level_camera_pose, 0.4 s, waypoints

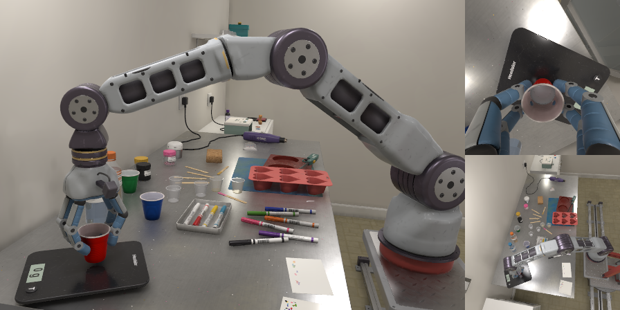R -244 353 663, 1 100 0, -73 0 -69, 33, tips 19 -24 147, 18 25 147, -18 24 147, -18 -24 147. Base. Camera 423, 1 26 97, 100 -5 0
R439588416501600500427500431033t500500500i500500500m500500500r500500500 B500500500

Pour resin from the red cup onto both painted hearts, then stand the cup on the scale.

R439592416501600500427500431018t500504499i500495499m500494498r500505499
